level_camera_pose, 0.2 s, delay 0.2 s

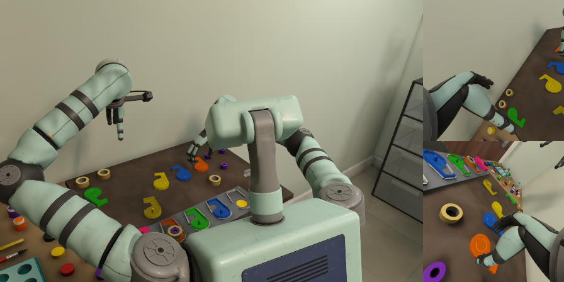R 2 646 1016, 0 100 0, -83 0 -56, 61, tips 13 3 104, 18 76 105, 4 76 105. L -234 436 817, 0 100 0, 43 0 -90, 81, tips 13 10 103, 18 -89 104, 3 -90 105. Base. Camera 689, 3 49 87, 100 -6 0
R501661504500600500417500444061t500500500i500500500m500500500 L441609454500600500543500410081t500500500i500500500m500500500 B500500500

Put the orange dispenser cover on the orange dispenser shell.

R500662504500600500417500444061
